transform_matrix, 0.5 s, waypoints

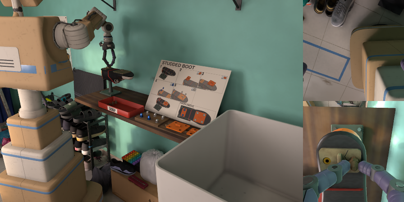R 528 -193 947, 0 0 -100, 89 -45 0, 10, tips 0 -12 147, 0 14 147. L 272 219 726, 0 0 -100, 0 -100 0, 126, tips 0 75 146, 0 -74 147. Base. Camera -911 -860 1269, 91 24 -35, 25 -97 0
right matrix: 0.453 0.891 -0.002 0.528 0.891 -0.453 -0.005 -0.193 -0.005 0.001 -1.000 0.947; gripper: 0.010; thumb: 0.000 -0.012 0.147; index: 0.000 0.014 0.147
left matrix: 1.000 0.000 -0.002 0.272 0.000 -1.000 0.000 0.219 -0.002 0.000 -1.000 0.726; gripper: 0.126; thumb: 0.000 0.075 0.146; index: 0.000 -0.074 0.147
base: 0.000 0.000 0.000

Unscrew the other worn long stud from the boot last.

right matrix: -0.292 0.956 0.004 0.528 0.956 0.292 -0.004 -0.194 -0.005 0.002 -1.000 0.947; gripper: 0.000; thumb: 0.000 0.004 0.138; index: 0.000 -0.011 0.135
left matrix: 1.000 0.000 -0.003 0.272 0.000 -1.000 0.000 0.219 -0.003 0.000 -1.000 0.726
